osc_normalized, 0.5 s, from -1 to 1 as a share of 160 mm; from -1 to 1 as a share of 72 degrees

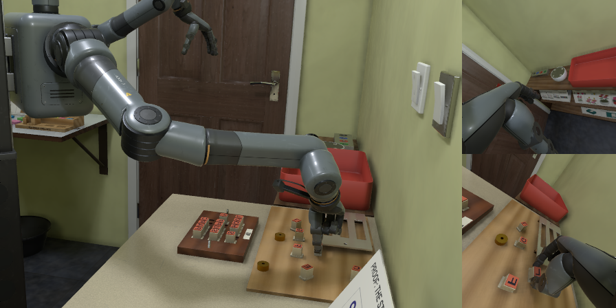R 487 -608 35, 0 -1 -100, 88 48 -1, 5, tips 15 31 123, 25 60 125, 6 44 68, -13 41 60. L 588 148 414, 0 0 -100, -100 0 0, 96, tips 17 13 122, 29 -106 123, 6 -107 125, -18 -107 121. Camera -250 -1318 506, 54 80 -26, 83 -55 5

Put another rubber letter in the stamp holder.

[-0.005, 0.008, 0.174, 0.000, -0.001, -0.007, 1.00, 0.000, 0.000, 0.000, 0.000, 0.000, 0.000, 0.000, 0.000, -0.020, 0.000, 0.006, -0.009, 0.000, 0.000, 0.000, 0.000, 0.000, 0.000, -1.00, 0.000, 0.000, 0.000, 0.000, 0.000, 0.000, 0.000, 0.000, 0.000, 0.000, 0.000, 0.000]
